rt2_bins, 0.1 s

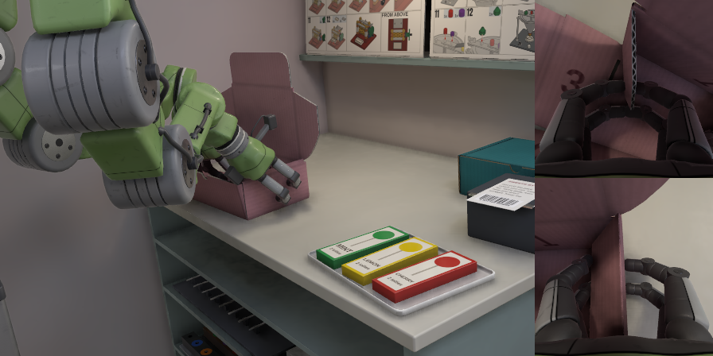R 471 115 907, 64 3 -77, 5 -100 0, 42, tips 18 -51 150, 18 7 131, -18 8 129, -18 -40 145. L 448 312 885, 34 8 -94, 47 -88 9, 0, tips 19 9 131, 18 -5 132, -18 -3 127, -18 8 127. Base. Camera -109 -805 1273, 49 82 -29, 84 -53 -12

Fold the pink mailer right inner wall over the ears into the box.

0 128 128 128 128 128 128 199 128 124 128 128 136 134 128 135 133 128 116 130 128 128 128 128 128 128 255 128 128 128 128 128 128 128 128 128 128 128 128 128 128 128
